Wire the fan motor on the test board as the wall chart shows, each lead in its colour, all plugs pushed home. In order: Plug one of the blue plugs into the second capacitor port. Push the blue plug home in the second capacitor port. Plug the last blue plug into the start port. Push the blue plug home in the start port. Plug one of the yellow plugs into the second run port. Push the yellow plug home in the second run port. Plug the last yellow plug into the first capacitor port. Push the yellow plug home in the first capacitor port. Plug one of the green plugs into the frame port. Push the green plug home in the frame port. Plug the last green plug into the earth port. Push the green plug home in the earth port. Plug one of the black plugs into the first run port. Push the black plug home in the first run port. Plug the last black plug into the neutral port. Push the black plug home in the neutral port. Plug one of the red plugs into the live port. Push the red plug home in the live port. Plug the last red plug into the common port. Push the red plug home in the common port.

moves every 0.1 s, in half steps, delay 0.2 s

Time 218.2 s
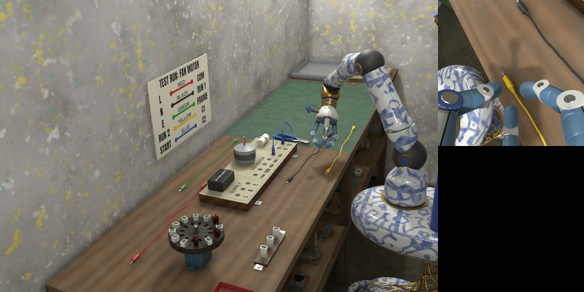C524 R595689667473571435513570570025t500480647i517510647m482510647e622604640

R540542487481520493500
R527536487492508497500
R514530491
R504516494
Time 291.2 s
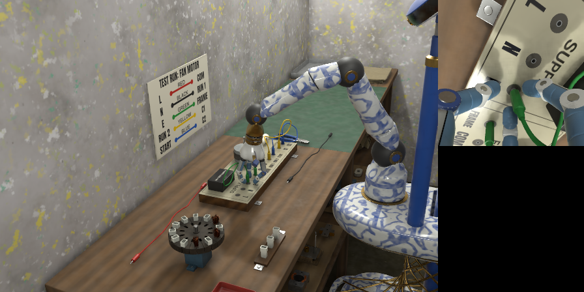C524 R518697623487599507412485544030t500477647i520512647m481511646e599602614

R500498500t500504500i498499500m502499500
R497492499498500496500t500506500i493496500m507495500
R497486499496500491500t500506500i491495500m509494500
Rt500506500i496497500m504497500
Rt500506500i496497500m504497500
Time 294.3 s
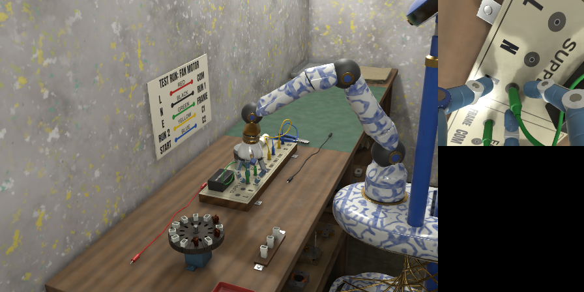C524 R517696623491599504411490544036t500471647i520512646m479513646e596603615

hold
Rm501499500
Rm501499500
Rt500502500i497498500m503498500
R499500498t500508500i493495500m507496500
R498500496i494496500
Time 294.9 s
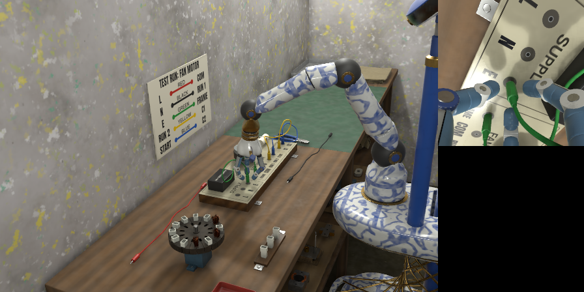C524 R516694624491599504411490544031t500477646i520512647m480512647e597603615

Rt500509496i488493494m512493494
Rt500501500i498499500m502499500
Rt500503501i497499501m503498501
Rt500504499i493497497m506496497
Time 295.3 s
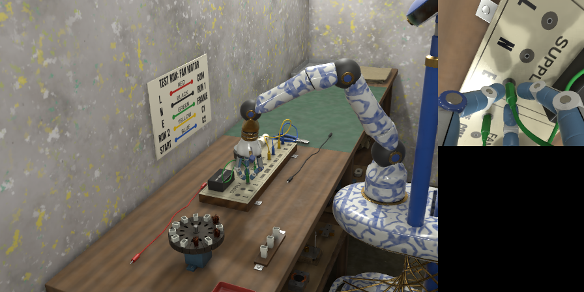C524 R516694623491599504411490544011t500486645i511506645m489507645e596603615

Rt500519490i476486483m524486483
Rt500529479i465479467m535480467
R500500500t500528481i467481470m533481470
R500502500t500527482i468481471m532482472
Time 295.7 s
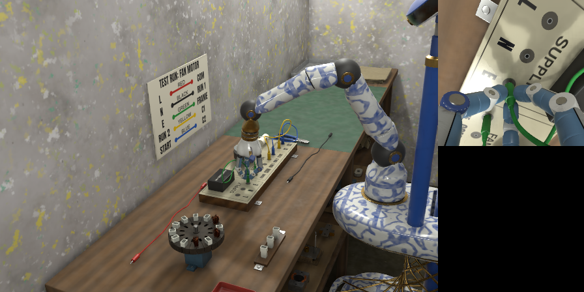C524 R516695623491600504411490544006t500488645i509505645m491505645e596603615

R500508500i469481472
R500514500
R500520500
R500522500
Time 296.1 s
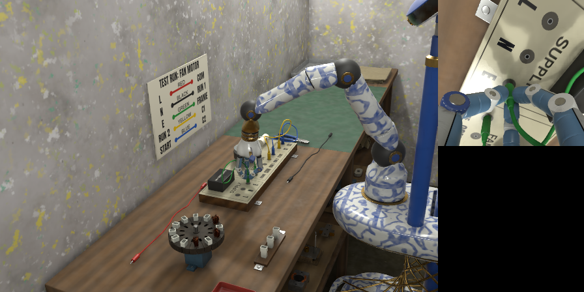C524 R516695623491599504411490544005t500489645i508506645m492506644e596603615

R500524500
R500518500i468481471m531481471
R500518500
hold
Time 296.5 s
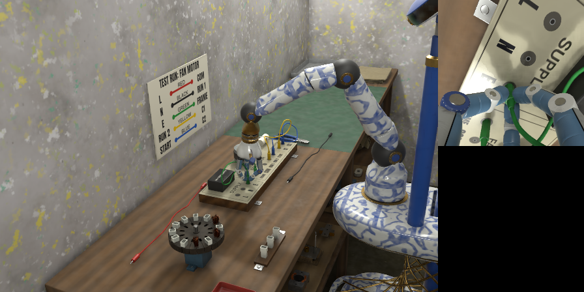C524 R516697623490599504411489544005t500489644i508506645m492506644e596604615

Rt500527481i467480469m532480470
hold
R500516500t500527482i468480470
R500512500t500519488i476484480m524485480
R500506500t500504498i493495495m507495495
R500500500t500492502i507503502m493503502
R500496500t500491502i510504502m491504502
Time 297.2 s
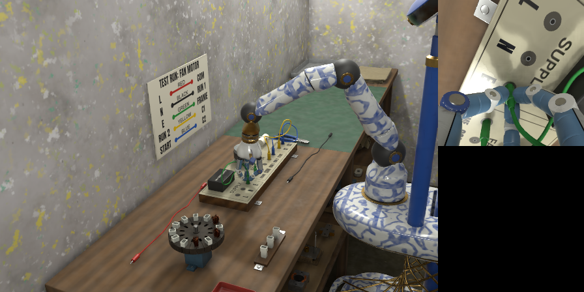C524 R516696623491599504411490544006t500488644i509506645m491506644e596604615

R502490499503500505500t500491502i510505502m490504502
R505480497506500513500t500495501i506503501m494503501
R520470490512500521500t500499500i501501500m498501500
R532462484515500526500t500501500
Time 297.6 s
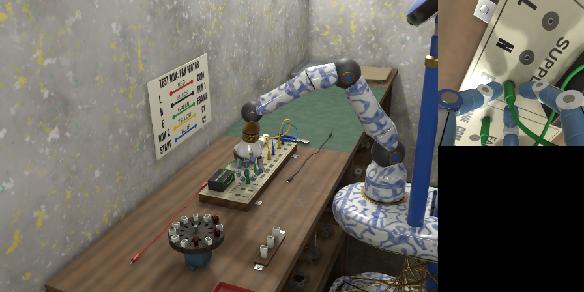C524 R517694623487599506412485544026t500479647i518510647m482510646e599602614

R532448484510500520500
R523436489m501500500
R520420490
R523410487
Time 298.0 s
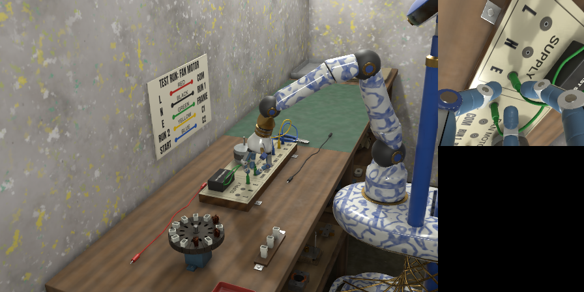C524 R522684620474596513415471543026t500480646i518510646m482511646e614596614

R521418488
R516438492
R511458495
R509472496
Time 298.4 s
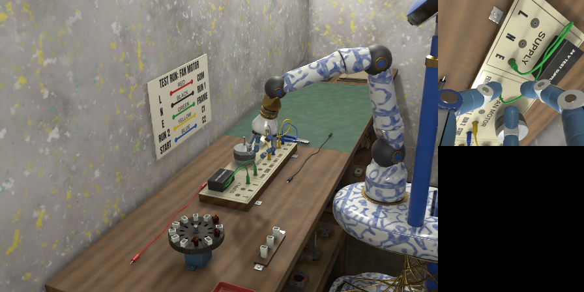C524 R526668618474596513414471543025t500480646i518510646m482511646e621594616

R503486496
hold
R500500500
hold
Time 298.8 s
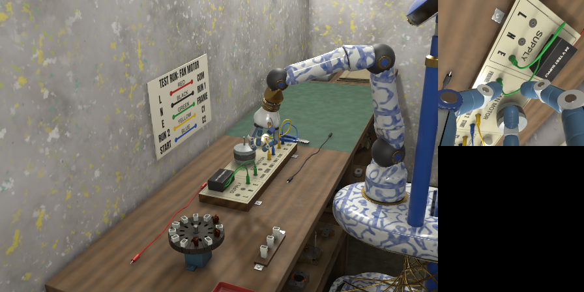C524 R527664617474596513414471543025t500480646i518510646m482511646e623593616

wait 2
B500501500
B500505500
B500511500
B499518500
B498524500
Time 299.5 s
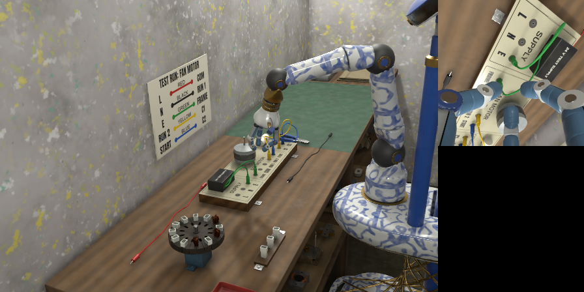C524 R527664616474596513414471543025t500480646i518510646m482511646e622593614

B498529500
B498533501
B498538501
B498543500
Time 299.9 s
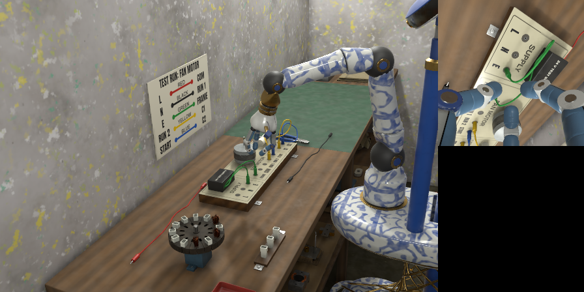C524 R523664606474596513414471543025t500480646i518510646m482511646e617593603

B498546500
B497548500
B497550501
B497552501
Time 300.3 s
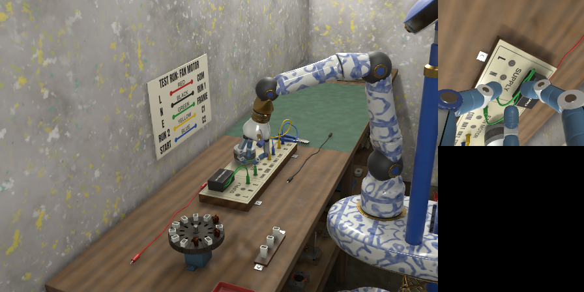C524 R516664589474596513414471543025t500480646i518510646m482511646e610593586

B497552500
B497551500
B497550501
B497549501
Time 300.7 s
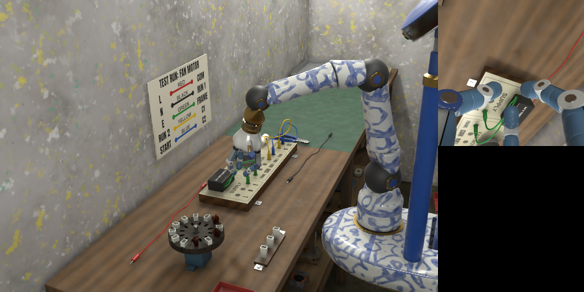C524 R507664569474596513414471543025t500480646i518510646m482511646e602593566

B497546500
B498543500
B498539500
B498534500
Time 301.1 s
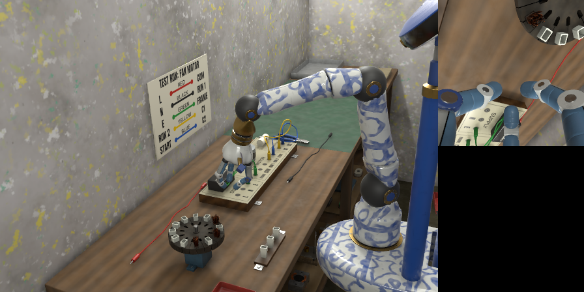C524 R500664550474596513414471542025t500480646i518510646m482511646e594593547

B498529500
B499523501
B499518501
B499512500
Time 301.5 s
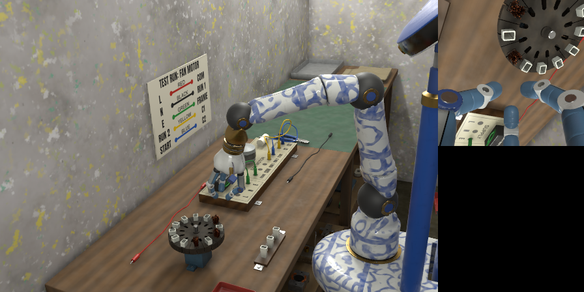C524 R494664537474596513414471542025t500480646i518510646m482511646e589593536

hold
hold
hold
hold
